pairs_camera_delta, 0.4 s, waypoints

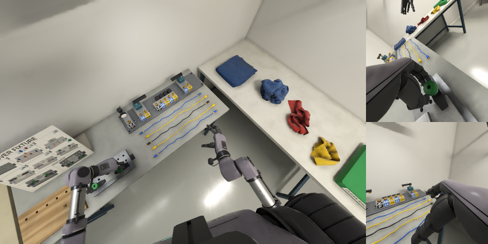R 133 80 693, -48 -15 87, 32 -95 2, 96, tips 15 -12 123, 26 105 124, 5 106 125, -16 106 122, -40 102 103. L -407 293 769, 0 36 93, -87 45 -18, 24, tips 3 -29 121, 23 -70 126, 5 -66 125, -12 -43 55, -28 -40 51. Base. Camera 1765, 0 -36 -93

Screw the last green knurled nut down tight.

R: position x=+0 y=+1 z=+0 rotation rx=-0.1 ry=+0.0 rz=+0.0 | L: position x=+1 y=+4 z=-1 rotation rx=-0.4 ry=+0.0 rz=+0.0 grip=+18 thumb thumb_x=+8 thumb_y=+12 thumb_z=+2 index index_x=+1 index_y=-9 index_z=-1 middle middle_x=+0 middle_y=-10 middle_z=-1 ring ring_x=+0 ring_y=+1 ring_z=+5 little little_x=+0 little_y=+1 little_z=+4 | base forward=+0 left=+0 turn_left=+0.0
